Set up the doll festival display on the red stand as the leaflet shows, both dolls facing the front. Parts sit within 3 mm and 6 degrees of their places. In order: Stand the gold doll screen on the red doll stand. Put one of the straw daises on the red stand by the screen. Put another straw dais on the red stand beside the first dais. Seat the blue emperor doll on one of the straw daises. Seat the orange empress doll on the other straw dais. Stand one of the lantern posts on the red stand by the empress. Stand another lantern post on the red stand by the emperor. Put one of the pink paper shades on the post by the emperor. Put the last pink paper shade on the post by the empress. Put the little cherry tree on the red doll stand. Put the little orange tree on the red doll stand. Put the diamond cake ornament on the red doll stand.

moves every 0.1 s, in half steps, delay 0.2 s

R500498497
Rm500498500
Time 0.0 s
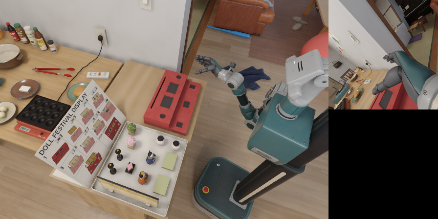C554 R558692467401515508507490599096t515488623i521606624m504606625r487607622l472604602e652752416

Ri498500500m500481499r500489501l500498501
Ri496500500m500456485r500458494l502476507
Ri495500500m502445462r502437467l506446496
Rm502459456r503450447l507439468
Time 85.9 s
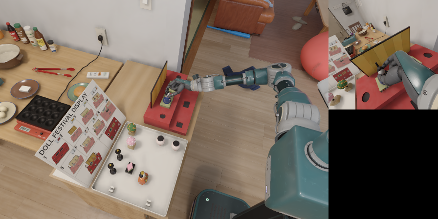C554 R519717433428557462454501589010t515530624i515565625m507545563r490542556l478542551e641658416

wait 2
Rt500510497i501491498r500501500
Rt500504499i500496499
Rt500499500i500501500r500499500
Rt500498500r500499500
Rt500498500i500502500
Rt500498500i500502500
Rt500495500i500505500m500500501
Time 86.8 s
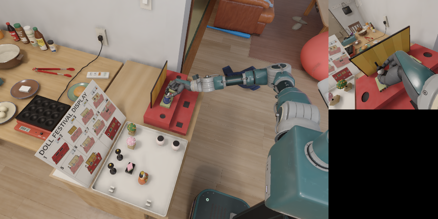C554 R520717433428558462454501589013t515528624i515567625m507545563r490542556l478542551e641659416

R504496498t500489500i500510500m500499505r500498503l501498503
R515488504t500487500i500511500m500498507r500499506l500498505
R527476508m500498508r500499505l500499504
R537468498500498500500m499500506r500500503l500500502
R544466483500496500500m499501504r500500502l500500502
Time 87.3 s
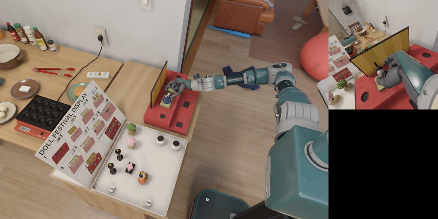C554 R521716434428558462454501589029t515517624i515578625m507543568r490540561l478540555e642658416

R538470458501492498500r500500502
R525480423501488498500r500500502
R506492395503484500500m500500501r500500502l501500502
R486506385503480500500r500500502e497516498
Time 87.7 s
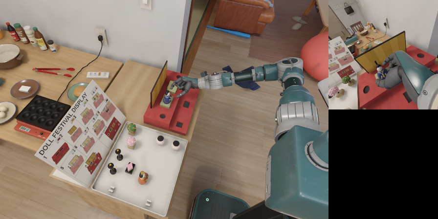C554 R529710430429558460451501587033t515514624i515579625m506544573r490540563l478540557e649650415

R469514387502478497500r500500502e471518508
R458520391502478497500l500500501e456526511
R454524393502480497500
R451524393502480497500
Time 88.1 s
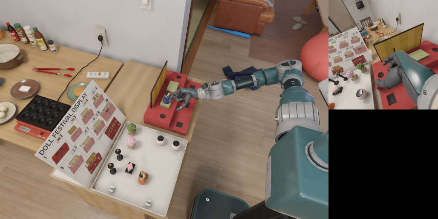C554 R525711407436560451439500580033t515513624i515579625m506544574r490540566l479540559e649653414

R451524393502480497500
R452524392502480497500
R455526392502480497500
R455524392503482500500
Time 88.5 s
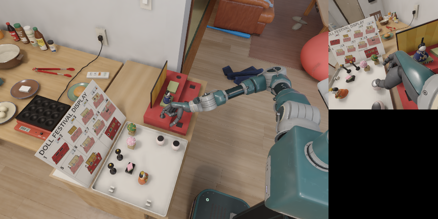C554 R516716386445562444429500570033t515513624i515579625m506544574r490540566l478539559e638663415

R455524392503486500500e438566472
R457522390501488498500e437564466
R457520390501488498500
R459522390501490498500
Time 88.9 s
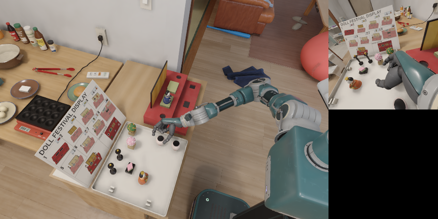C554 R506721364452563439421500562033t515513624i515579625m506544574r490540566l478539559e626677410

R463520398501492498500
R469518410501494498500
R474518426
R480520444500498500500e469528465
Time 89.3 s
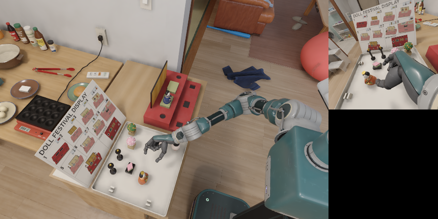C554 R498726342457564436417500556033t515513624i515579625m506544574r490540566l478539559e614690401

R487516465
R494506485
hold
hold
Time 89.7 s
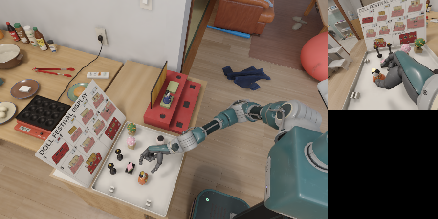C554 R494729333458564436416500555033t515513624i515579625m506544574r490540566l478539559e607697393

R495506491t500502500i500498500
R489516481t500505500i500495500
R485522473
R485524473t500501500i500499500
R487520477502500501500t500505500i500495500m500500499r500500499l500500499
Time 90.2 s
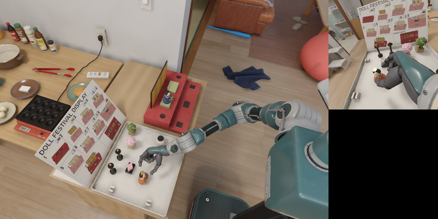C554 R493730331458564435416500555030t515515624i515578625m506544574r490540566l478539559e606698391

R491516483t499500500i500500501m501500500r499500500l500499500
Rt500505500i500495500m500500499r500500499l501500500
Rt499500500i500501500m500500501r500500501
hold
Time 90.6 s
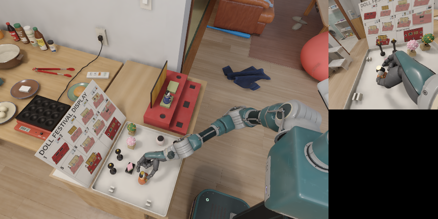C554 R490735327458564436416500554024t515519624i515574625m506544574r490540566l478539559e603702386

Rt500499500
hold
Re505508491
Re517524468
Re527536445
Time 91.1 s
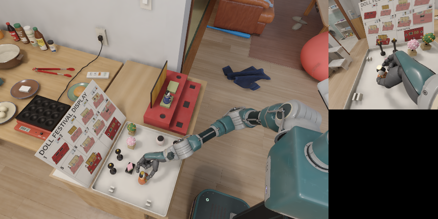C554 R490735327458564436416500555024t515520624i515575625m506544574r490540566l479539559e603702386

Re530540432
Re529538427
R501502498e526536421
R501502498e522532416
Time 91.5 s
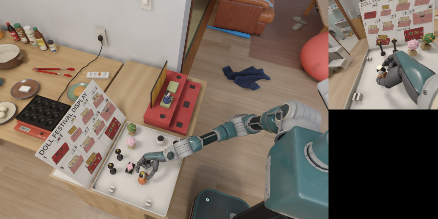C554 R490735326458564436416500554024t515520624i515575625m506544574r490540566l479539559e608708377

Re518528412
Rt500504500i500496500e512520420
R501500498t500505500i500495500
hold
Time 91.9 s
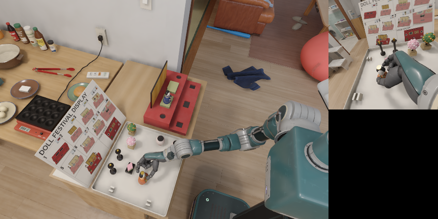C554 R490735326458564436416500554024t515520624i515575625m506544574r490540566l479539559e612714360

R501500498501500498500t500504500i500495500
Rt500504500i500495500e498498509
Ri500495500
Rt500504500i500495500
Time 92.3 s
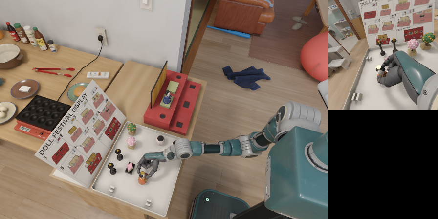C554 R490735327458564436416500554017t515525624i515570625m506544574r490540566l479539559e613716355

Rt500504500i500495500
Rt500502499i500497499r500500499
Rt500506498i500493498m500500498r500500498l500500499
Rt501511497i502489497m500500497r500500497l500500497
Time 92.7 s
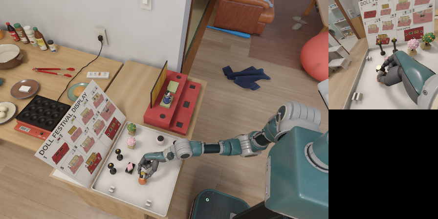C554 R490735326458564436416500554012t515528625i515566626m506544574r490540566l479539559e613715355

Rm500500497r500500497
R501494498t501512497i502489497m500500497r500500497l501500497
R503478500t501513497m500500497r500500497
R507460508i501488497m500500497r500500497l500500498
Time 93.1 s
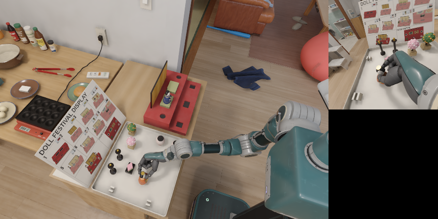C554 R490735326458564436416500554011t515528624i516564625m506544572r490540564l479540557e613715356

R517444524m500500497r500500497l500500498
R530440543i501487496m500500497l500500498
R542440566m500500497r500501497l500501498
R550446585m500500497l500501498
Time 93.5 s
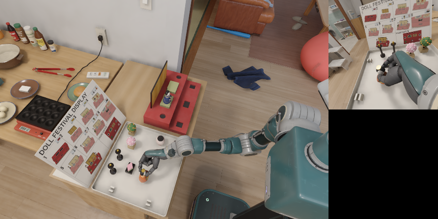C554 R491728329458565436416500554010t515529624i516564626m506544568r490540560l479540554e613715358

R555454596
R555460599t501513496i502488496m500501498r499501499l500501499
R555464599
R554468600
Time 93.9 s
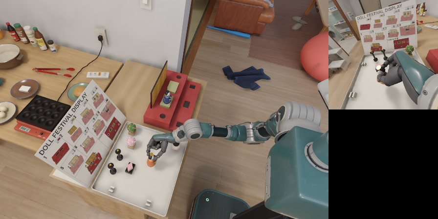C554 R501718345458565436416500555010t515528624i515563625m506544565r490541557l479541552e621710371

R552472602m500500499r500501499
R554474603
R554476603
R554478603
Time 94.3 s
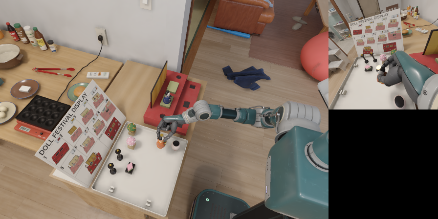C554 R512712366458565436416500555011t515529624i515564625m506545563r490541557l478541551e634699388

R553478605
R552480606
R550482605
R549486607
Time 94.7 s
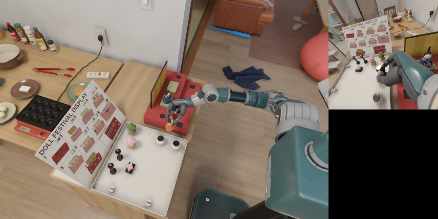C554 R523707387458565436416500555010t515529624i515564625m506545563r490542556l478541551e646684399

R546488607
R541492610
R534494613
R524498615502500501500
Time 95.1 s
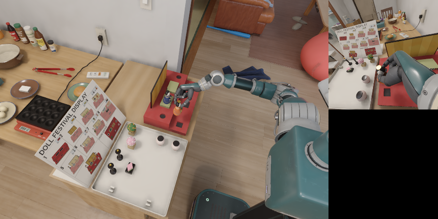C554 R532705410458565436416500555010t515529624i515564625m506545563r490542556l478541551e652676402

R510500617
R496506616
R480510614
R469518605
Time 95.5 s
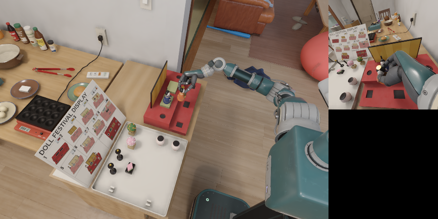C554 R537705433458564436416500555010t515529624i515564625m506545563r490542556l478541551e646677405

R464526589
R467530568
R475534542500502500500
R486530522
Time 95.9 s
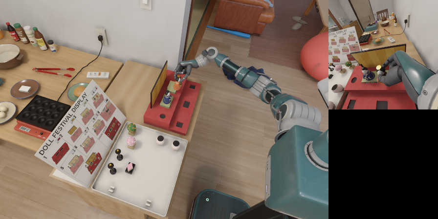C554 R532708455458564436416500554010t515529624i515564625m506545563r490542556l478541551e627675411

hold
R501504498
hold
hold
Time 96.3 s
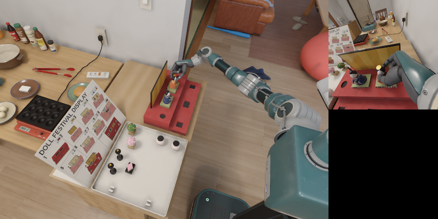C554 R528714461458564436416500554010t515529624i515564625m506545563r490542556l478541551e615675412

hold
hold
R501496496
hold
R501494496
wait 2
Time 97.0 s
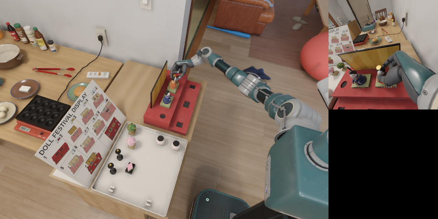C554 R528714461458564436416500555010t515529624i515564625m506545563r490542556l478541551e615675412

hold
R502500497501498498500
R498504499501494498500
R496508499500488500500
R497508498
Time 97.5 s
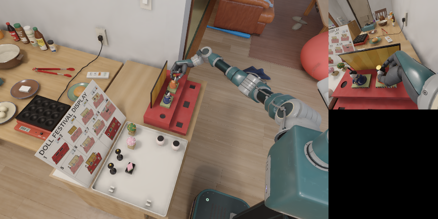C554 R528714461458565436416500554010t515529624i515564625m506545563r490542556l478541551e615675412

R499506494
R504504495
R504504495
hold
